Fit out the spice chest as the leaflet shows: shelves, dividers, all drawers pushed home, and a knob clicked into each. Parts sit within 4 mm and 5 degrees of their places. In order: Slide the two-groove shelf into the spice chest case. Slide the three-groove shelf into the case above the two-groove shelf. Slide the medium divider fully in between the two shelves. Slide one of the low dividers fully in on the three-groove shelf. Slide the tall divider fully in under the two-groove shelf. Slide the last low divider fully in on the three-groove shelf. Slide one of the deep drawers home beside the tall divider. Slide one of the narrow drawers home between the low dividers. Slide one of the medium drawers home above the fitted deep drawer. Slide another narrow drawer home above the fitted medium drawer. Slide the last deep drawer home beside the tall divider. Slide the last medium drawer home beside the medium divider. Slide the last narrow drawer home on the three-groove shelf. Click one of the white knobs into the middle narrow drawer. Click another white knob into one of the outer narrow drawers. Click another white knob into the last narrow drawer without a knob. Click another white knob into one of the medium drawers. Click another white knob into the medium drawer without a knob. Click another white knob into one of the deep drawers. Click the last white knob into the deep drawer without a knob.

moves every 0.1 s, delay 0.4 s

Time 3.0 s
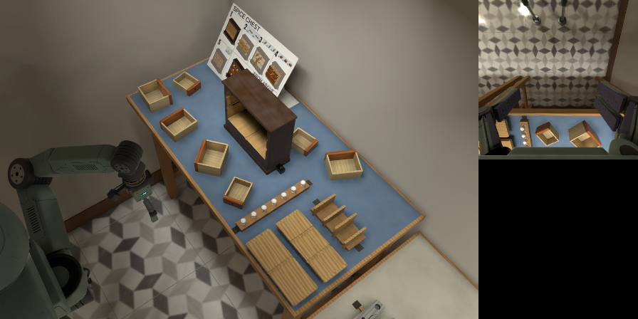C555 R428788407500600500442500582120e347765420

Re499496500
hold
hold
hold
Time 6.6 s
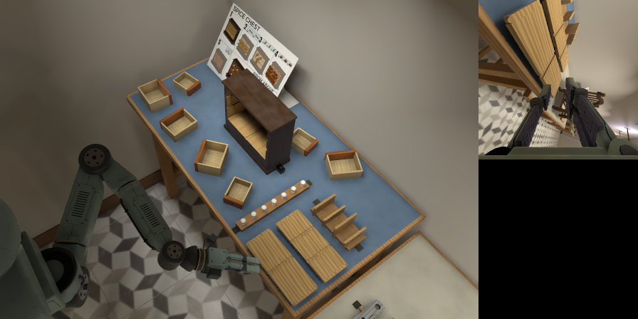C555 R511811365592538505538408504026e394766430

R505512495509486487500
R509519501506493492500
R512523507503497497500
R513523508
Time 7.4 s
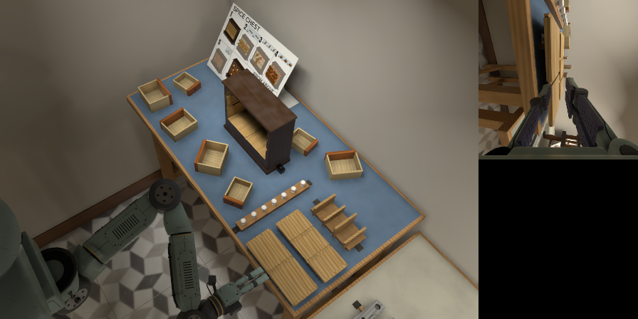C555 R517823361580517557514401510026e446776406

hold
hold
hold
R503502502
R507504504
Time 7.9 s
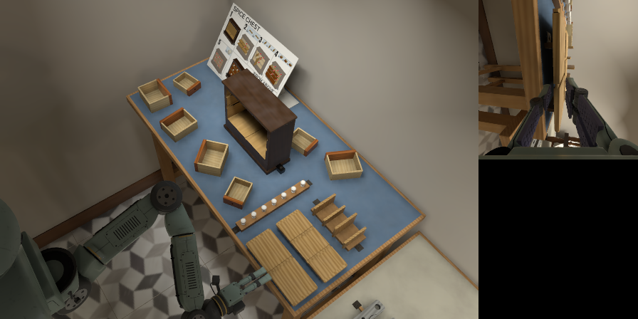C555 R519826362581517557514401510026e446778406

R512503508e499497501
R514501510
R514500511
R513500509499500500474
R509499506
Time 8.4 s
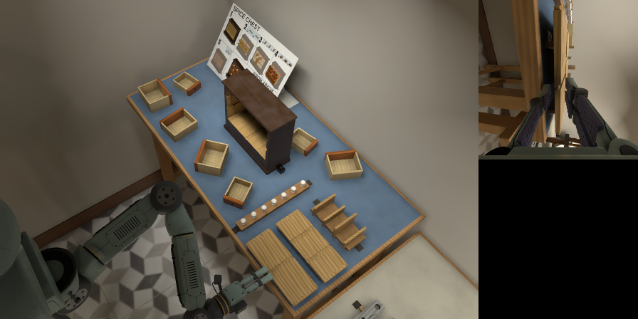C555 R520827363581517557514401510026e446779407

R503499502
R500496500
R499495500
R499495500
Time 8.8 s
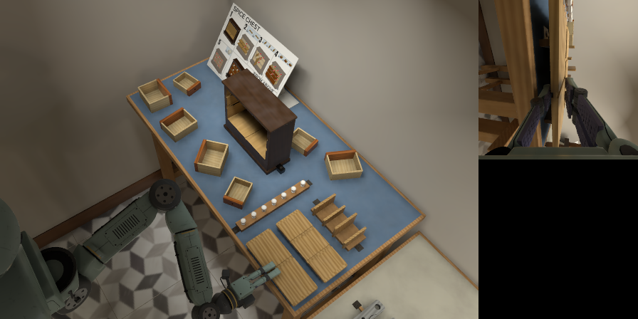C555 R527827368580518557514402510022e445778407

R499492500
R496480502500500500500e494485502
R491469505e487477507
R488463512e478474513
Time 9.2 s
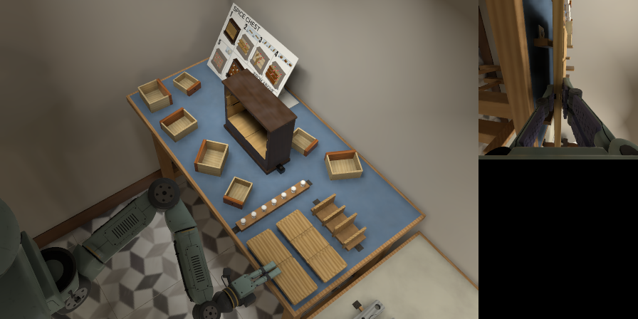C555 R527826368581517557514401510012e445777408

R486464521501500499500e471475516
R483473536502500498500e460477521
R481482551502500497500e448480526
R481490559502500496500e441492528
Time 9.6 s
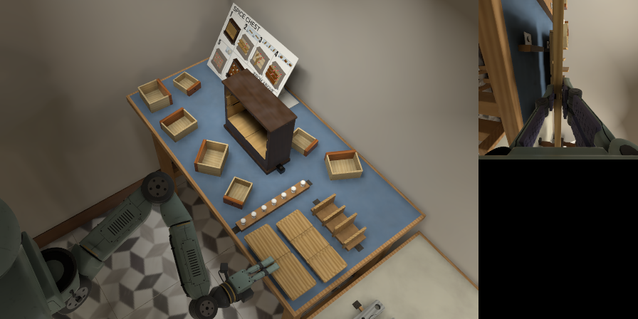C555 R524816369581518556515402510012e442771410

R481494562502499496500e437506529
R481496563502499497500
R481495563503500497500
R481495564503500497500e440494508
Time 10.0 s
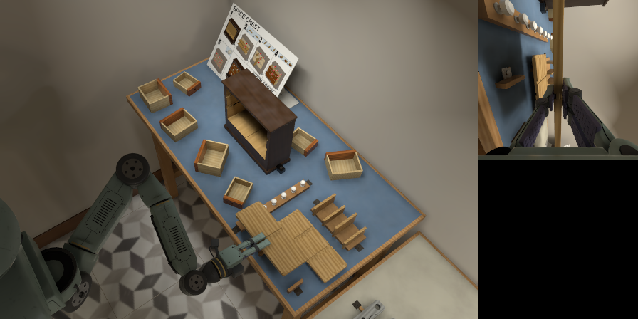C555 R518807383581516557513401509012e425761419

R481495562502500497500e447493502
R481495563502499497500e451496500
R480495562502499497500e455501499
R480497560502500497500e459505498
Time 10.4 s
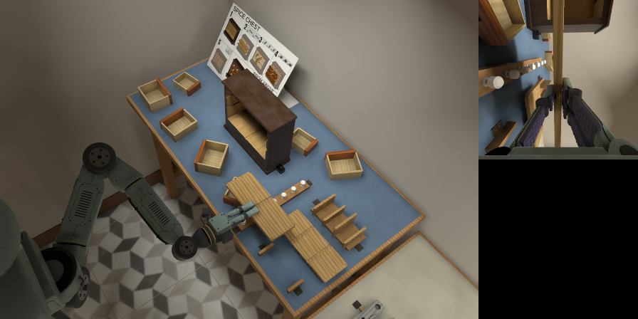C555 R509804413582509557508400505012e398762429

R481497557502500498500e464506497
R481498552e471506496
R482498550501499499500e475508497
R481499548e477509497
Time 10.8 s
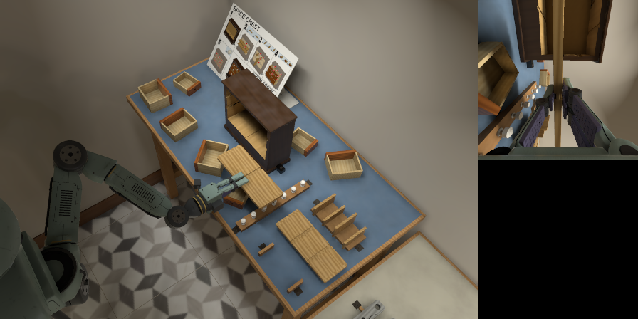C555 R501803440582504557504400503012e376760429

R482499547500500499500e480510497
R484499540e485511498
R487499533e489511499
R492499519
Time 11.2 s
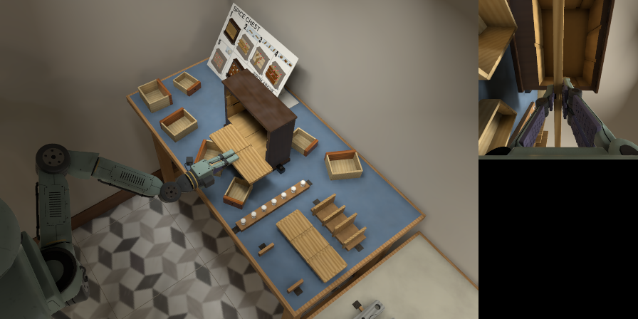C555 R495802460582503557502400501012e362763428

hold
hold
hold
R500500500
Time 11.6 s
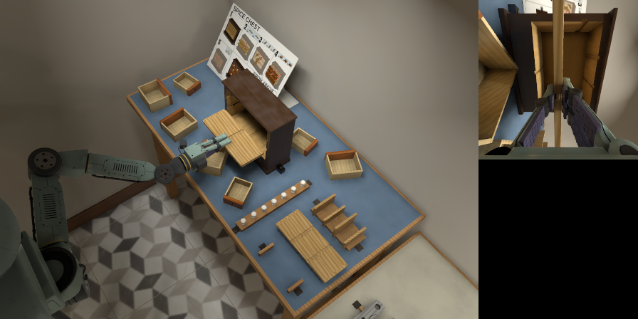C555 R488802479582502557502400501012e355767427

hold
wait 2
R501499501
R504499503501500499500
R507499504
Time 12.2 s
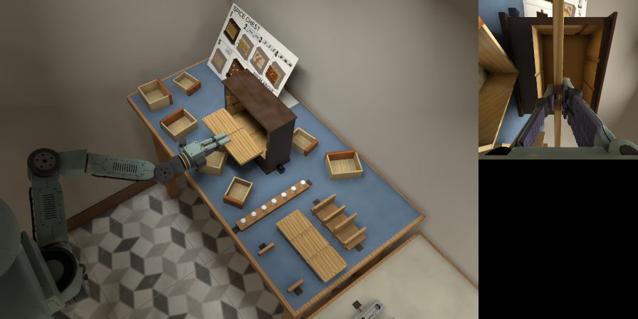C555 R487802479582502557502400501012e355768427

R508500505
R507500505
R507500505
R506499504
hold
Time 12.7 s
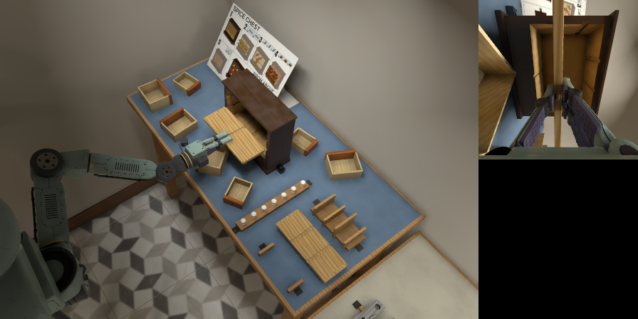C555 R489802481582501557501400501012e356769428

R500499501
hold
hold
R505500503
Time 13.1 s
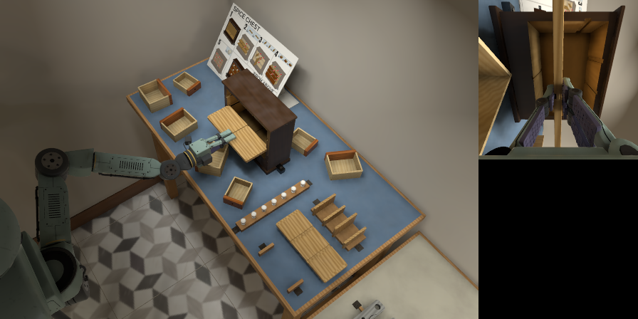C555 R492802482582501557501400501012e359770429

R513500509
R519500513
R521499515
R522499516
R522499516
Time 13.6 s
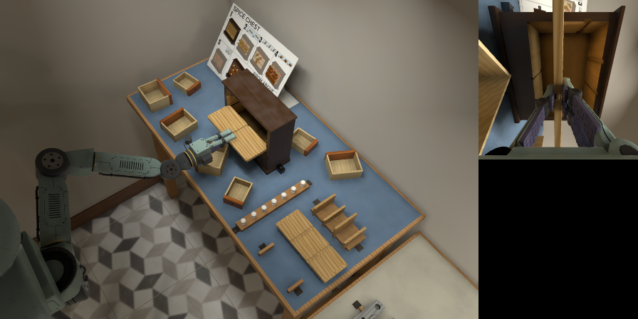C555 R493802483582501557501400501012e360770429

R521500514
R516500511
R513499509
R510499507
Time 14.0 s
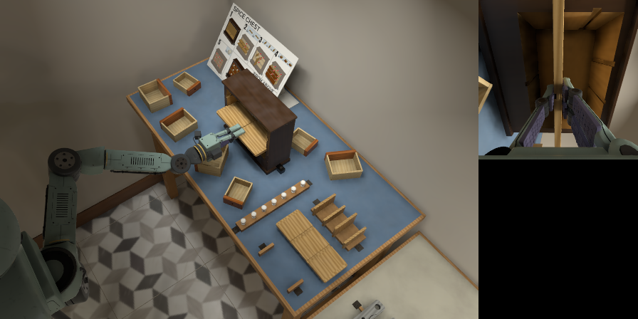C555 R502802489582501557501400501012e368773431

R507499505
hold
hold
R500500500
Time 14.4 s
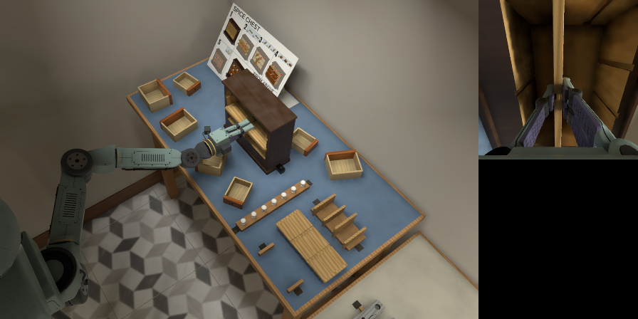C555 R509802494582501557501400501012e376776432

hold
hold
R501500500
R500500500
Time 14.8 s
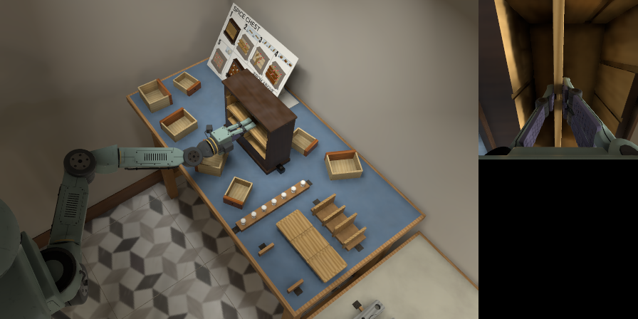C555 R510802495582501557501400501012e378777433

hold
hold
hold
R500500500500500500514
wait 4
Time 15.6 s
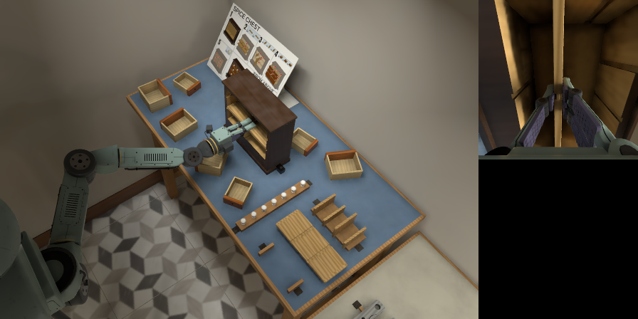C555 R510802495582501557501400501012e377777433

R493500495
R482500487
R474500477
R473500468e471487494
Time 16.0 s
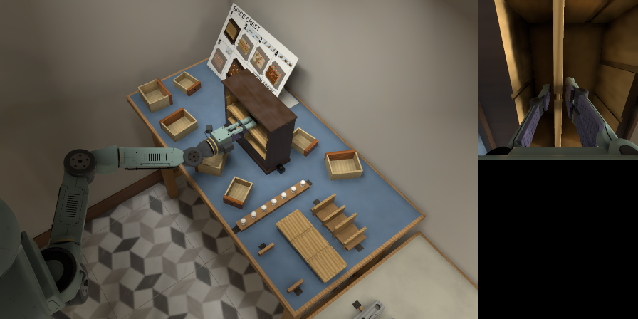C555 R510802495582501557501400501026e377777433

R480502456e478485494
R490504444e488485495
R500506437e500489498
R506507435499500501500e509490500
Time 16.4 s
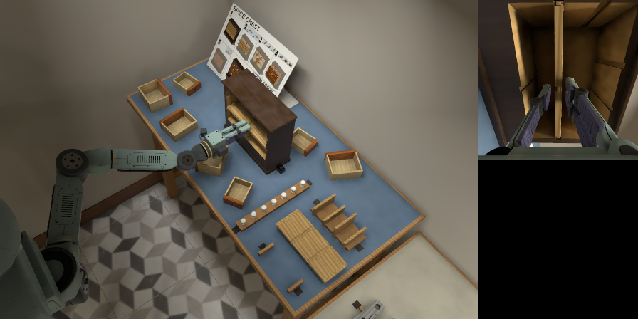C555 R504802490582501557501400501026e370775432

R512506437e520492502
R518506438499500502500e531493503
R524506439498500503500e539496504
R527506441498500503500e546500503
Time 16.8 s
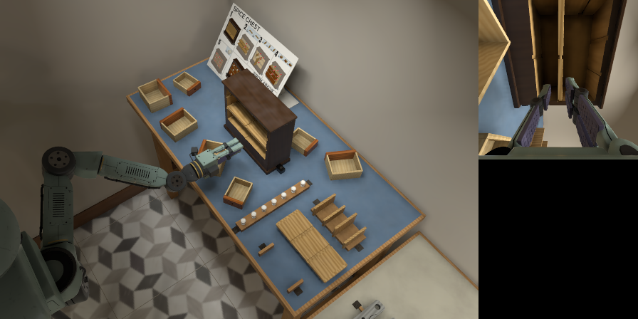C555 R498803468582501557501400501026e364769430

R529506440498500503500e553504501
R529507442498500503500e555505498
R530506440498500503500e558507495
R528506442498500503500e558508490
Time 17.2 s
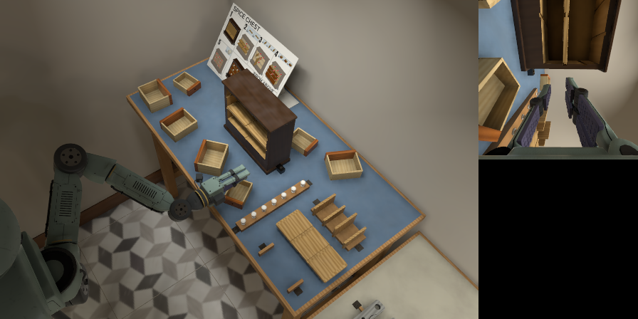C555 R505806442582505558504400503026e376766431

R528506442498500503500e558508486
R529506441497500503500e559509481
R528509446498500503500e556513478
R526513451498500503500e551516476
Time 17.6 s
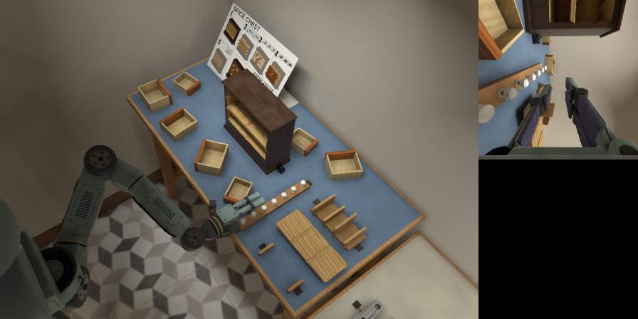C555 R516808420581509557507400505026e399769430

R522518460e543517476
R517523472e530517482
R514526482e521518487
R511527487e517519488
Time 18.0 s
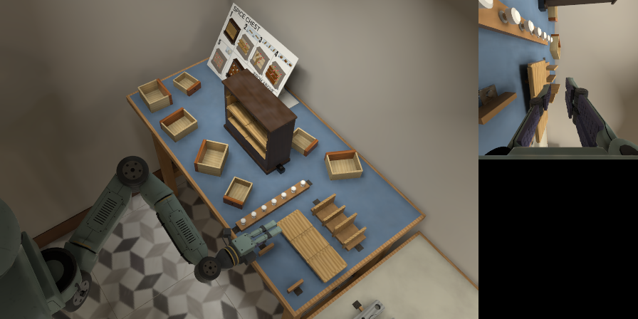C555 R529812392581515557512401509026e424773422

R507520492e511512492
Re503505498
R501500500
hold
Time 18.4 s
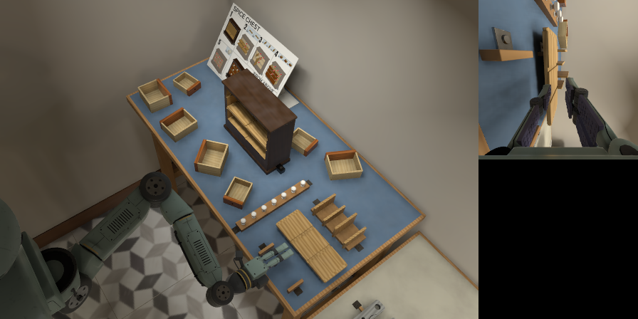C555 R537821379580517557514401510026e439781414

R500500500
hold
hold
hold
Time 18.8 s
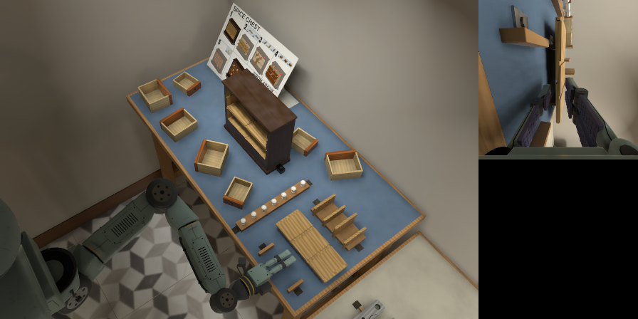C555 R539826377580517557514401510026e442784411

R510502507500500501500
R519504514
R523504516
R521502514e502500498
R520500514e502498499
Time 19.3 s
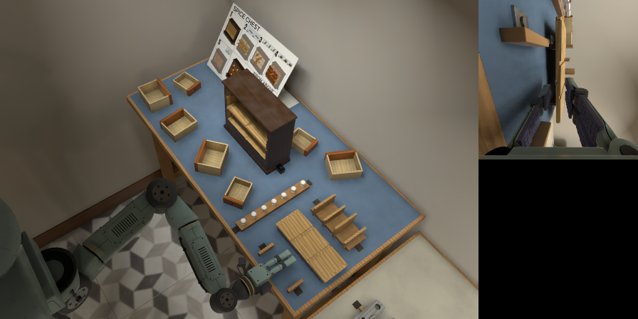C555 R539826377580517557514401510026e441784411

R517500513499500500474e503498500
R510500508
R504500502
R501495500
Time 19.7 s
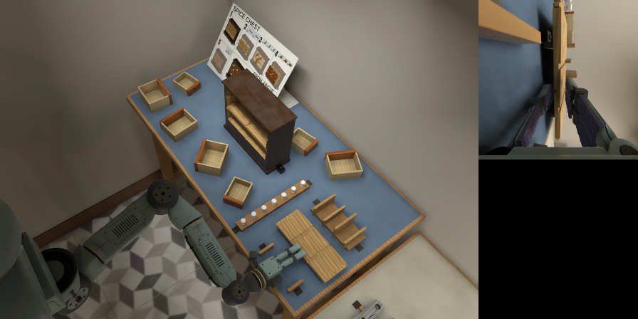C555 R549828383580517557515402510026e442785411

R499494500
R499495500
R499493500
R496481501500500500500
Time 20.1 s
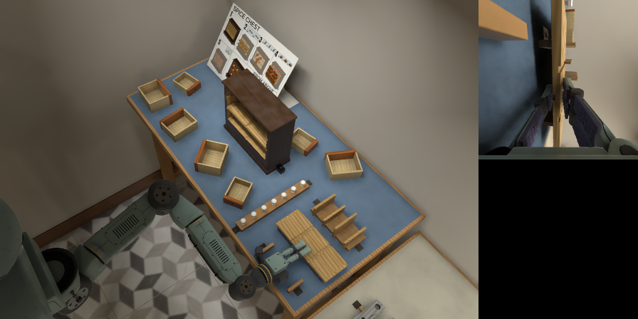C555 R552827386580518557514402511014e443785410

R491468505
R486462510e482474512
R482462516501500499500e477473514
R475467527502500498500e467477519
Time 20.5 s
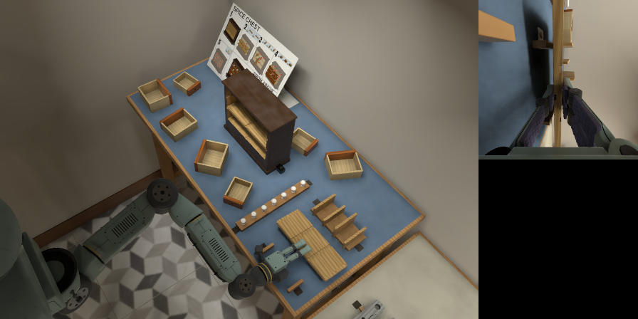C555 R552824386580518557515402511012e442783411

R467475539502500497500e454480524
R463479546502500497500e446484525
R462482548502500497500e442486522
R461483549502499496500e442487517
